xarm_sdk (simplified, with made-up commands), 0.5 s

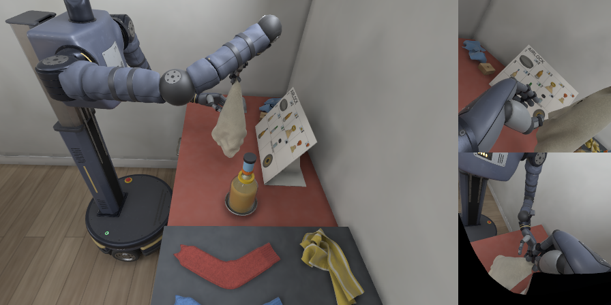R 560 -44 1178, 0 0 -100, -61 79 0, 0, tips 16 55 121, 25 49 125, 5 37 119, -10 43 56, -22 42 51. L 533 60 980, 60 -78 -18, -79 -61 0, 26, tips 15 -27 124, 21 -67 126, 4 -67 126, -12 -68 121, -28 -70 109. Base. Camera 508 -848 1572, 5 72 -69, 100 0 8
right.set_servo_cartesian([559.5, -44.5, 1178.0, 180.0, 0.1, -142.4])
right.set_gripper_position(0)
right.move_thumb(15.7, 54.8, 120.6)
right.move_index(24.7, 49.5, 125.4)
right.move_middle(4.8, 36.5, 119.2)
right.move_ring(-9.8, 43.0, 55.7)
right.move_little(-21.9, 41.9, 51.0)
left.set_servo_cartesian([532.7, 59.9, 979.7, -179.9, -79.8, -52.6])
left.set_gripper_position(228)
left.move_thumb(15.2, -26.6, 124.0)
left.move_index(20.8, -67.3, 125.7)
left.move_middle(4.1, -67.3, 125.7)
left.move_ring(-12.3, -68.1, 121.5)
left.move_little(-28.1, -70.0, 109.3)
base.move(0.0, 0.0, 0.0)

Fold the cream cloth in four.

right.set_servo_cartesian([559.4, -44.7, 1178.1, 180.0, 0.2, -142.3])
right.move_thumb(20.9, 85.9, 98.4)
right.move_index(16.9, 27.9, 114.0)
right.move_middle(3.3, 26.4, 111.4)
right.move_ring(-10.1, 42.8, 55.5)
right.move_little(-21.5, 42.0, 51.1)
left.set_servo_cartesian([520.8, 46.5, 977.2, -180.3, -79.9, -42.6])
left.move_thumb(15.3, -26.3, 124.0)
left.move_index(20.8, -67.4, 126.1)
left.move_middle(4.2, -67.3, 125.7)
left.move_little(-28.0, -69.9, 109.3)
